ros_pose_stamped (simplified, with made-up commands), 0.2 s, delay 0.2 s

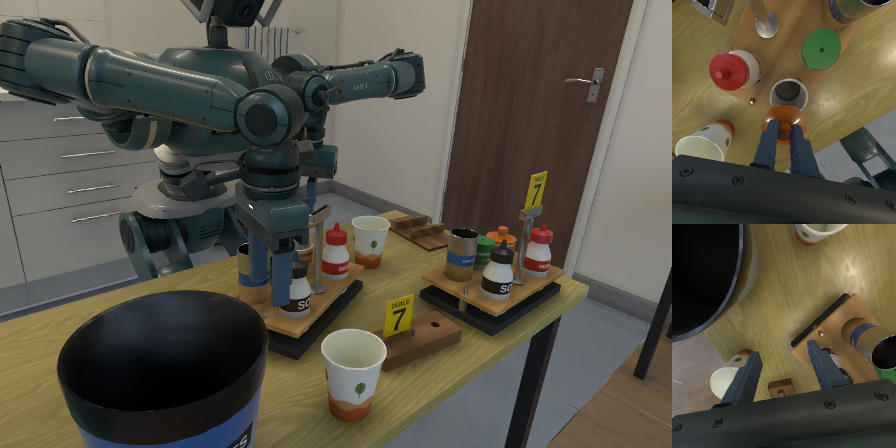R 540 -284 862, -1 0 -100, -96 27 1, 56. L 373 -70 858, -1 0 -100, -83 -56 0, 16. Base. Camera 941 -614 1155, -62 69 -37, 73 68 5
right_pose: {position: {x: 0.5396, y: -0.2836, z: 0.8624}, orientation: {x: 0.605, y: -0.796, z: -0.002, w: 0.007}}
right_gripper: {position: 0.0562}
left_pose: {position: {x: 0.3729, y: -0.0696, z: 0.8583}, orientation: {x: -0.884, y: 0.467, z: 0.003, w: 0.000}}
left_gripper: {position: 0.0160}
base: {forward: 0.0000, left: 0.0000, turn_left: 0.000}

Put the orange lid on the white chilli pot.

right_pose: {position: {x: 0.5396, y: -0.2834, z: 0.8626}, orientation: {x: 0.605, y: -0.796, z: -0.002, w: 0.007}}
left_pose: {position: {x: 0.3856, y: -0.0914, z: 0.8543}, orientation: {x: -0.885, y: 0.466, z: 0.000, w: 0.000}}
left_gripper: {position: 0.0077}
base: {forward: 0.0000, left: -0.0002, turn_left: 0.000}
